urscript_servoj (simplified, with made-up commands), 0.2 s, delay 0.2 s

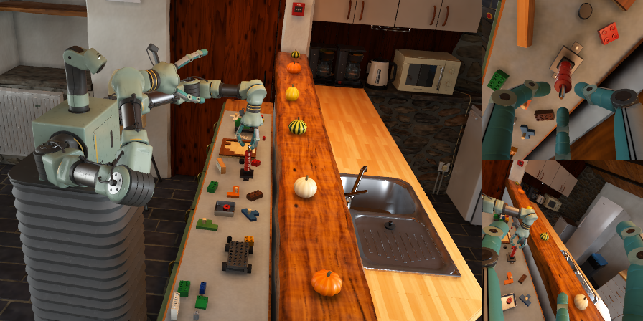R joints 98 35 -33 126 -125 80 -71, 406 -21 578, 52 85 -7, 85 -52 4, 142, tips 0 -82 147, 71 41 147, -71 41 147. L joints 96 56 -90 63 -125 119 35, 547 478 149, -3 -8 -100, 38 92 -9, 36, tips 0 26 146, 23 -13 146, -23 -13 146. Torso joints 440. Base. Camera 716 -1341 960, -10 89 -44, 99 14 6
right: servoj([1.7043, 0.6057, -0.5734, 2.2063, -2.1847, 1.4016, -1.2405])
right: rq_move(0)
right: set_thumb([0.000, -0.082, 0.147])
right: set_index([0.071, 0.041, 0.147])
right: set_middle([-0.071, 0.041, 0.147])
left: servoj([1.6761, 0.9714, -1.5719, 1.0972, -2.1761, 2.0789, 0.6073])
left: rq_move(190)
left: set_thumb([0.000, 0.026, 0.146])
left: set_index([0.023, -0.013, 0.146])
left: set_middle([-0.023, -0.013, 0.146])
set_torso([0.440])
set_base([0.000, 0.000, 0.0000])

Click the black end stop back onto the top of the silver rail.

right: servoj([1.7047, 0.6050, -0.5743, 2.2060, -2.1856, 1.4017, -1.2403])
left: servoj([1.7246, 1.0476, -1.6544, 1.0263, -2.1772, 2.0556, 0.2088])
left: rq_move(182)
left: set_thumb([0.000, 0.028, 0.146])
left: set_index([0.025, -0.014, 0.147])
left: set_middle([-0.024, -0.015, 0.147])
set_base([0.000, 0.000, -0.0001])
